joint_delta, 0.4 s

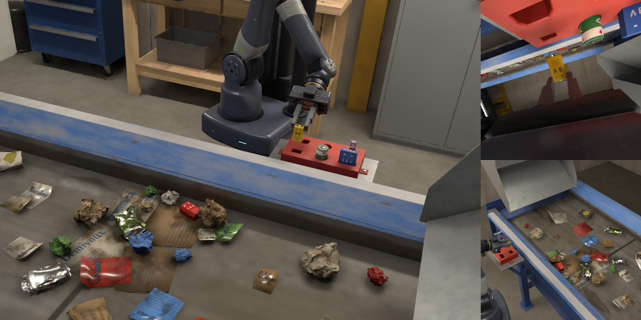R joints -85 20 118 -89 62 136, 291 346 208, 91 22 -36, -23 97 1, 25. Torso joints 505. Camera 1481 904 914, -71 -45 -54, -56 83 5

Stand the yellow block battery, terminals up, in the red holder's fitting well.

R500550512467498575475
